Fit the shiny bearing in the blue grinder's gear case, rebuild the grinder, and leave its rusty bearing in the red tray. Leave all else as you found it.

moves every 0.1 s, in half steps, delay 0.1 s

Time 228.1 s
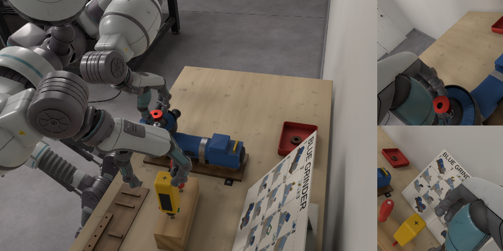C540 R470631373500600499600500509063t521516653i534599655m510600655e338614369 L460656460501600502443502418031t522468653i534417654m509415654e469581542

L494520498
L496520500
L498516499
L500514500
L500514500
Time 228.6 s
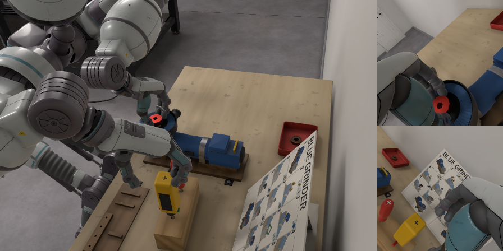C540 R470631373500600499600500509063t521516653i534599655m510600655e338614369 L460660459501600501444501417031t522468653i534417654m509415654e470583541

hold
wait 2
Lt502479495
L498502499500504500500t502480495i498511497m499510497
L498502499500528500500t501481495i498510497
L498504499500556500500t501482495
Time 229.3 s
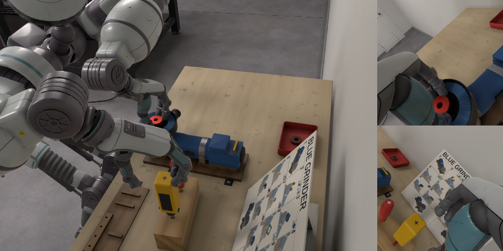C540 R470631373500600499600500510063t521516653i534599655m510600655e338614369 L460661459501600501443501418031t522467653i534417655m509415654e470584541

L497504501499584502500
L499504502499602502500t501483496e540520571
L499504502499608502500e550536585
L499504502499608502500
L499504502497608501500e546538610
